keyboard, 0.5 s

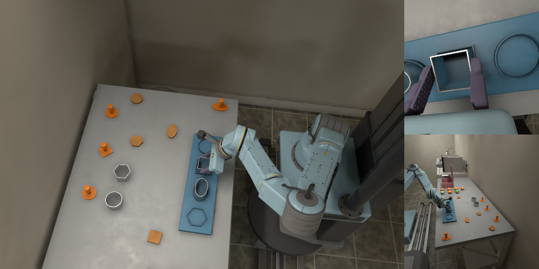R 87 1225 653, -56 82 9, 13 -2 99, 51. Base. Camera 1276, 5 85 52, 100 -6 0

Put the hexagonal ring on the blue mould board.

> a2 r14 w2 z11
